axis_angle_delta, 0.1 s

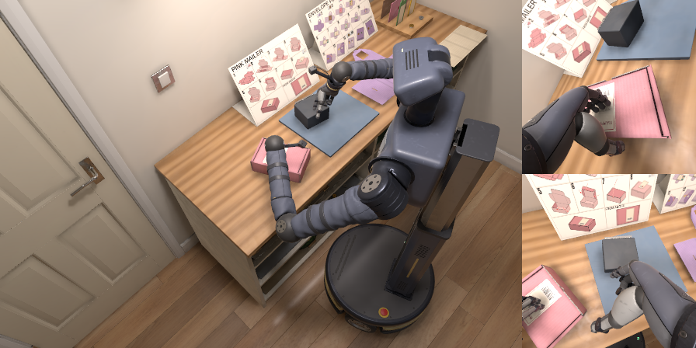R 437 -226 1013, 12 56 -82, 44 -77 -46, 62, tips 15 -6 124, 15 99 126, 6 44 74, -10 40 66, -22 39 59. L 507 -12 905, -5 10 -99, -48 87 11, 72, tips 15 -4 124, 21 -90 125, 4 -90 125, -13 -91 121, -27 -92 108. Base. Camera 29 816 2184, 33 -47 -82, -89 -45 -11

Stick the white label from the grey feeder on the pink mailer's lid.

right position: 0.1 0.0 -0.1; rotation: 0.29 0.96 -0.04 0.1; gripper: 6.2; thumb: 0.0 0.0 0.1; index: 0.0 0.0 0.0; middle: 0.0 0.0 0.0; ring: 0.0 0.0 0.0; little: 0.0 0.0 0.0
left position: 0.1 0.2 0.7; rotation: 0.68 0.73 0.05 0.7; gripper: 7.2; thumb: 0.0 0.0 0.0; index: 0.0 0.0 0.0; middle: 0.0 0.0 0.0; ring: 0.0 0.0 0.0; little: 0.0 0.0 0.0
base: 0.0 0.0 0.0
